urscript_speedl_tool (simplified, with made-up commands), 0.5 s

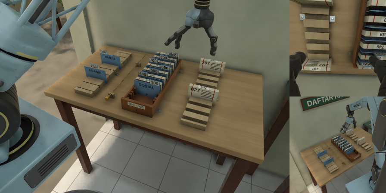R 221 421 842, -1 100 0, -92 -1 40, 140, tips 0 -83 176, 30 124 157, 0 81 178, -30 124 158. Base. Camera 613, -1 64 77, 100 2 0

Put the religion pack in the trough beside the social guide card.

speedl(in_tool([-0.169, -0.132, 0.058, 0.01, 0.01, 0.02]), a=5)
rq_move(21)
set_thumb([0.000, 0.000, 0.000])
set_index([0.000, 0.000, 0.000])
set_middle([0.000, 0.000, 0.000])
set_ring([0.000, 0.000, 0.000])
set_base([0.000, 0.000, 0.000])
